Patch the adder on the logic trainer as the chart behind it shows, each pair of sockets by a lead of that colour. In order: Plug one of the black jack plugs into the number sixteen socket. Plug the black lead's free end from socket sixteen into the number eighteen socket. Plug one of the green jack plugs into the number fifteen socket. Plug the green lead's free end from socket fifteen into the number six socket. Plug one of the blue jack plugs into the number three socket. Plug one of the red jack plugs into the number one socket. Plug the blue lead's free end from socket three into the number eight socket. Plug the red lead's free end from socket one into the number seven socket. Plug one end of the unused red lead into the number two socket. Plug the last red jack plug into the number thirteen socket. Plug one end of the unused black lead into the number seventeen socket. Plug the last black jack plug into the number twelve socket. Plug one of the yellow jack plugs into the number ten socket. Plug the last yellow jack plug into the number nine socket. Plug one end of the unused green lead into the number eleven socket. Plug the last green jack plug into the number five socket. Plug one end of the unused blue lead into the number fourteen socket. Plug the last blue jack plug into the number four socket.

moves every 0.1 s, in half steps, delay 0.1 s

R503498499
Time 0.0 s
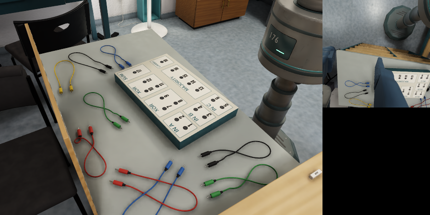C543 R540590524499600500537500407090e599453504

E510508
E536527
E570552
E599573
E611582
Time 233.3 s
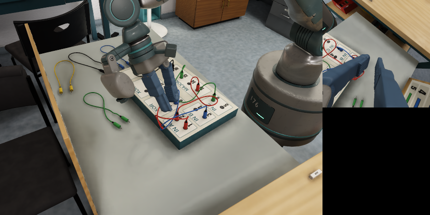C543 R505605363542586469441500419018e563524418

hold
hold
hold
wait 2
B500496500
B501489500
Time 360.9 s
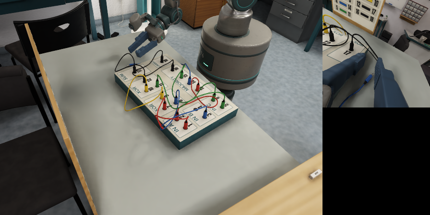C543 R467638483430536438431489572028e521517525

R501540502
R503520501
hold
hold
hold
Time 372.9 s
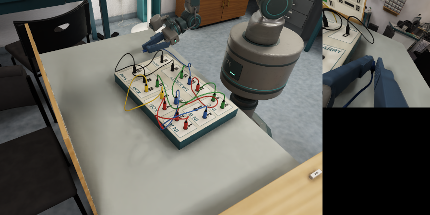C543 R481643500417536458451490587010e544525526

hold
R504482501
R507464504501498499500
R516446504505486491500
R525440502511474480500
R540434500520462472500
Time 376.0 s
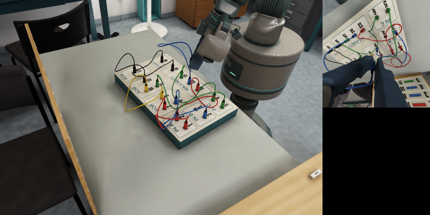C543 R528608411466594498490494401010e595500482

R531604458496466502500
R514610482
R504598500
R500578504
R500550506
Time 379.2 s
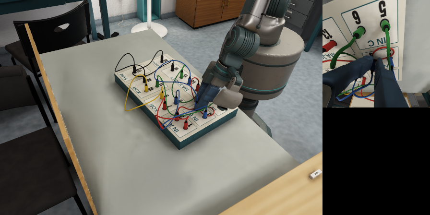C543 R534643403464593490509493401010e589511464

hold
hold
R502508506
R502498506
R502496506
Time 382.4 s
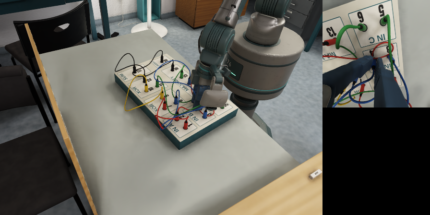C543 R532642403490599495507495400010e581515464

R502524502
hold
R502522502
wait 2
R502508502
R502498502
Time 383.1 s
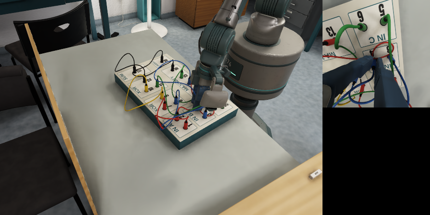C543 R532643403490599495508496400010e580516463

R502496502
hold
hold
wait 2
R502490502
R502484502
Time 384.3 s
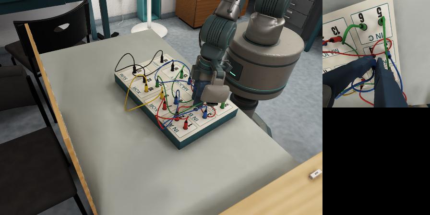C543 R532636401490599494508495400010e582513466

R480488446
R481512454
R488526469
R495528486
R500522496
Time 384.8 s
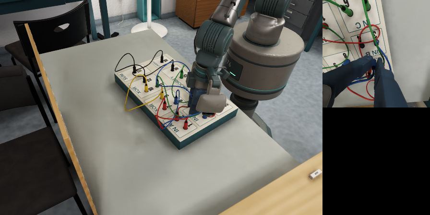C543 R527636391491599495508496400010e579519460

hold
R502502502
R500498502
hold
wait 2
R503500508492500503500
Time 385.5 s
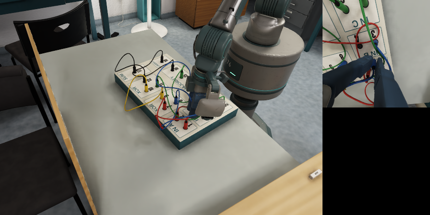C543 R527639390491599495508495400010e579521458

R505502516486500505500
R508500527479500506500
R510498531477500508500
R512498535479500507500
R512498535486500505500
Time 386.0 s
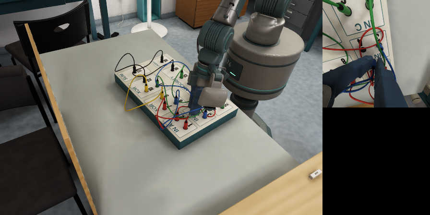C543 R528640395485597480508481402010e581515464

R512498533492500502500
R512498531
R514498533
R514498531502500500500
R513498527504500500500
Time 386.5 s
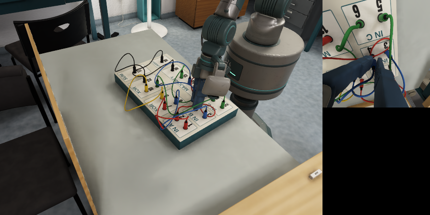C543 R531640403484596475508476403010e583510471

R511498521506500498500
R507496510510500497500
R504498502514500495500
R498498492520500493500
R495498488523500491500
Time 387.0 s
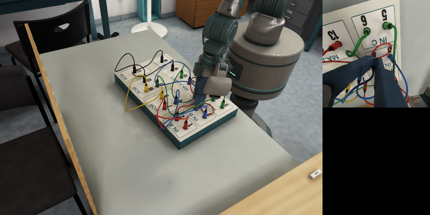C543 R533640405487598483508484402010e584509471

R495498488519500493500
R499498492512500497500
R500496498
hold
R500496502498500500500
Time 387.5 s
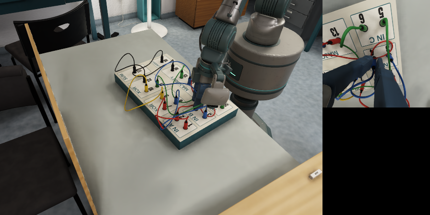C543 R532640403490599495508496400010e582514465

hold
hold
R502498502
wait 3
R500500502
R500506502
R502512502
R502516502
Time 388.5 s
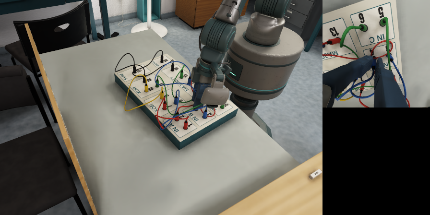C543 R532640403490599495508495400010e581514465

R502516502
R502510502
hold
hold
R502504500500500498510
R502502498500500498505
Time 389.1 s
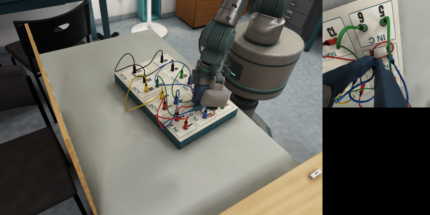C543 R532642403490599495508496400010e581515464

hold
R502500498
R500488504498500500500
R498480506496500502500
R498482506
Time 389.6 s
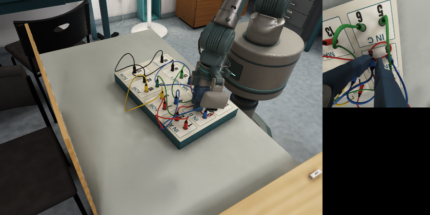C543 R532642402491599495508496400015e581515464

hold
hold
R502498502500500500484
hold
hold
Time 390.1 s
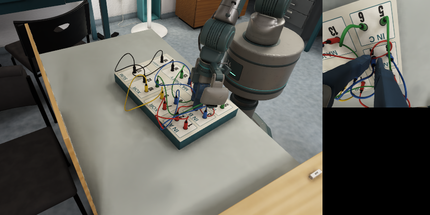C543 R532640403490599494508494400015e581514465

hold
hold
hold
hold
hold
R502502504498500502500
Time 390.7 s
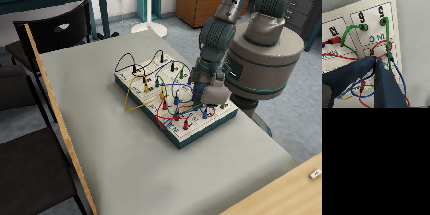C543 R532640403490599494508495400007e581514465

R502504504496500502500
R502508504
R502514502
R502520502
R502522502
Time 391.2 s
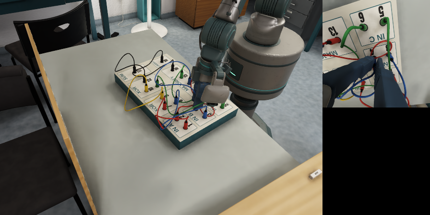C543 R532640403489599492508493401007e582513466

R502522504500500500500
hold
hold
hold
R502504504
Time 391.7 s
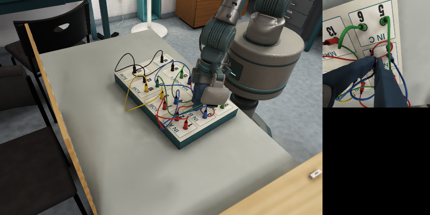C543 R532641403489599492508493401007e581514465

R502494504
R502492504
hold
hold
hold
hold
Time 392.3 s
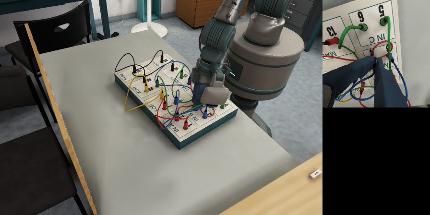C543 R532641403489599492508493401007e582513466

R502496502500500500512
R502498500
R502496498
R502490498
R504478502
R506460504
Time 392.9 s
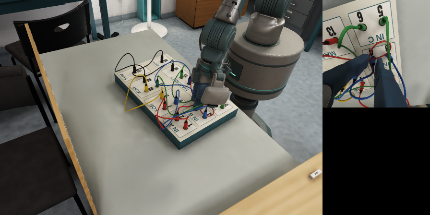C543 R532640402489599492508493401019e582513466

R508434507
R506414506
R504402506
R502402504
R502402502
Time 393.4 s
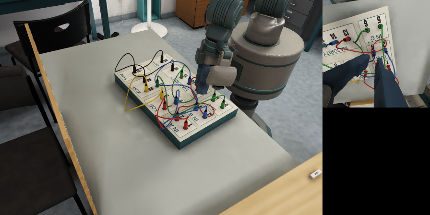C543 R533622403489599492508492401019e587507473

R502404502
R502412502
R500424502
R500444502
R500464502
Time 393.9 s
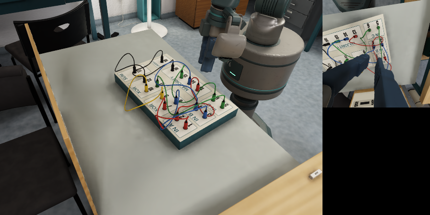C543 R534602403489599492508492401019e592501480

R502484502
R500492502
hold
hold
hold
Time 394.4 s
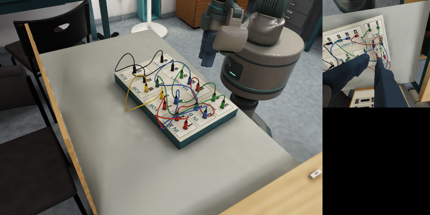C543 R533598403490599492508493401019e593501481

hold
hold
hold
hold
hold
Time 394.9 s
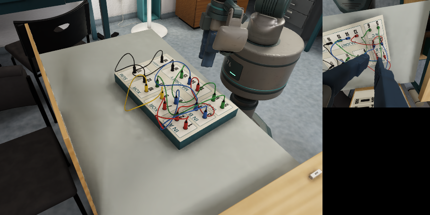C543 R533598403490599492508493401019e593501481

done
